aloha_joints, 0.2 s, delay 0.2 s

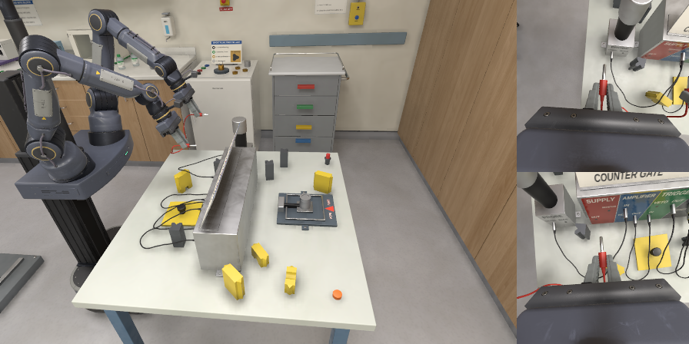R joints -19 29 6 106 -54 40 62, 517 -85 1019, 45 -1 -89, -2 -100 0, 13. L joints -40 25 -26 103 -24 35 29, 525 122 1058, 45 -1 -89, -3 -100 0, 13. Torso joints 544. Base. Camera 894 -1081 1574, -8 82 -57, 100 7 -4
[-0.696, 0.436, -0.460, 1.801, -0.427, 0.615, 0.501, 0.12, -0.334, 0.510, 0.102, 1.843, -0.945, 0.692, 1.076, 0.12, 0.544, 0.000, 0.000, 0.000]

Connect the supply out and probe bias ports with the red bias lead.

[-0.681, 0.446, -0.452, 1.787, -0.416, 0.608, 0.488, 0.00, -0.336, 0.751, 0.018, 1.703, -1.031, 0.577, 1.154, 0.00, 0.544, 0.000, 0.000, 0.000]
